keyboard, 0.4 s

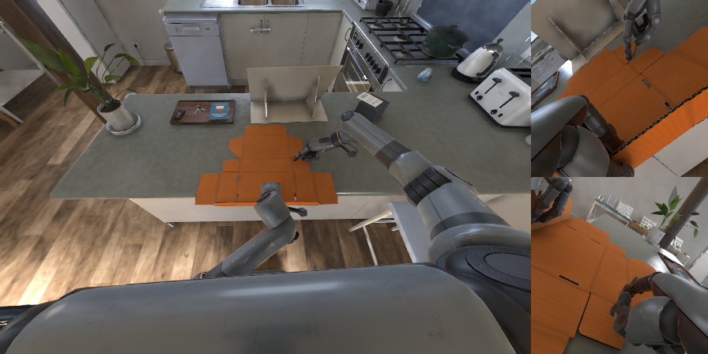R 192 631 491, -24 97 -9, -96 -22 18, 0, tips 36 77 94, 29 108 121, 6 40 65, -13 37 59. L 32 615 284, 1 100 1, 1 1 -100, 0, tips 17 -31 122, 23 -45 123, 6 -46 122, -12 -46 120. Base. Head -4 57. Camera 650, 0 84 54, 100 0 0

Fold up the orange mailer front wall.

R> d1 f29 w5 q1 L> r2 thumb 0 -1 0 middle 0 1 -1
